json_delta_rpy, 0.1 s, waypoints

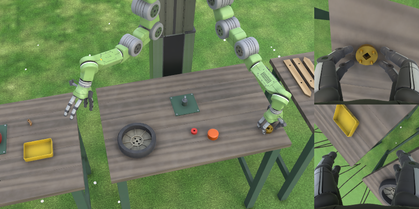R 434 -619 185, 30 -36 -88, -62 63 -47, 126, tips 18 -74 147, 18 74 147, -18 74 147, -18 -74 147. L 638 338 21, -1 0 -100, 18 -98 0, 59, tips 18 38 146, 18 -37 147, -18 -37 147, -18 37 147. Base. Camera 1602 -488 1593, -62 14 -77, 23 97 0

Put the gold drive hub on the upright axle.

{"right": {"position": {"x": 0.4, "y": 0.4, "z": -0.4}, "rotation": {"roll": 0.3, "pitch": -0.2, "yaw": -0.3}, "index": {"index_x": 0.0, "index_y": -0.1, "index_z": 0.0}, "middle": {"middle_x": 0.0, "middle_y": -0.1, "middle_z": 0.0}, "ring": {"ring_x": 0.0, "ring_y": 0.1, "ring_z": 0.0}}, "left": {"position": {"x": 0.4, "y": -0.2, "z": -7.4}, "rotation": {"roll": 0.5, "pitch": -1.0, "yaw": 0.0}, "thumb": {"thumb_x": 0.0, "thumb_y": -0.1, "thumb_z": 0.2}, "index": {"index_x": 0.0, "index_y": 0.1, "index_z": 0.1}, "middle": {"middle_x": 0.0, "middle_y": 0.1, "middle_z": 0.1}, "ring": {"ring_x": 0.0, "ring_y": -0.1, "ring_z": 0.1}}, "base": {"forward": 0.4, "left": 0.2, "turn_left": 0.0}}
